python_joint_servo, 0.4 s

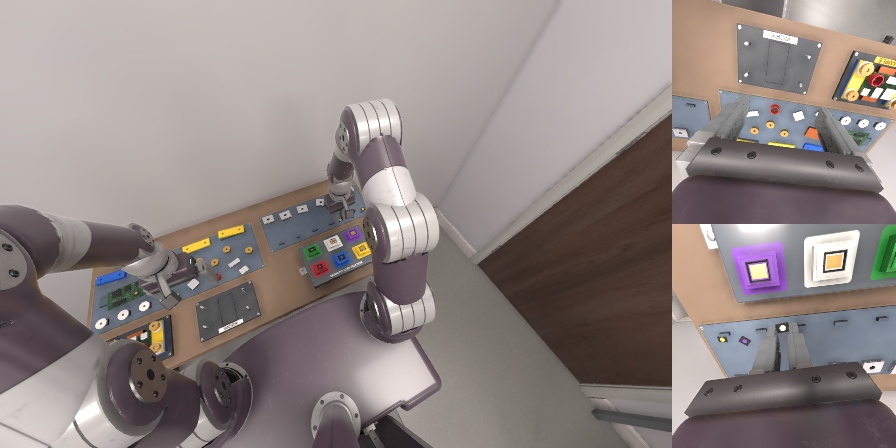R joints 9 28 26 99 0 26 -13, 435 -249 58, 1 -1 -100, -7 100 -1, 16. L joints 6 7 10 131 0 31 -6, 332 219 164, 0 0 -100, 0 100 0, 94. Torso joints 700. Base. Camera 6 -31 743, 49 -24 -84, -43 -90 0
right.servo_j([0.157, 0.491, 0.454, 1.733, -0.008, 0.450, -0.219])
right.gripper.move(0.016)
left.servo_j([0.107, 0.129, 0.181, 2.287, -0.007, 0.542, -0.101])
left.gripper.move(0.094)
torso.move(0.700)
base.move(0.000, 0.000, 0.000)

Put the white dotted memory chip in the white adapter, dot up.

right.servo_j([0.032, 0.314, 0.519, 1.944, 0.003, 0.362, -0.041])
right.gripper.move(0.012)
left.servo_j([0.107, 0.131, 0.181, 2.284, -0.007, 0.542, -0.101])
